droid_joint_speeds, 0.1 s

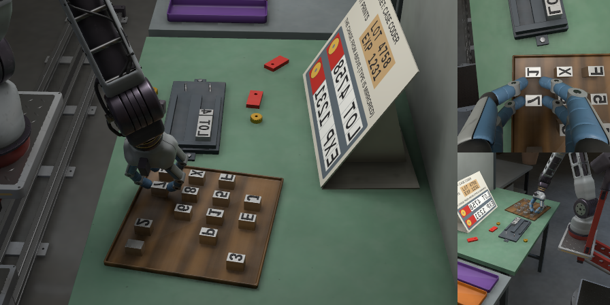R joints 32 24 129 35 42 -53, 670 -112 41, 7 42 -91, 99 -15 1, 17, tips 18 -16 147, 18 17 147, -18 21 147, -18 -23 147. Torso joints 355. Camera 857 -1201 927, -4 80 -60, 100 5 -1

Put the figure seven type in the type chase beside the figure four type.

[-0.17, -0.36, -0.03, -0.14, 0.27, 0.41, 0.97, 0.000, 0.022, -0.012, 0.000, -0.039, -0.023, 0.000, -0.041, -0.026, 0.000, 0.038, -0.023, 0.000]
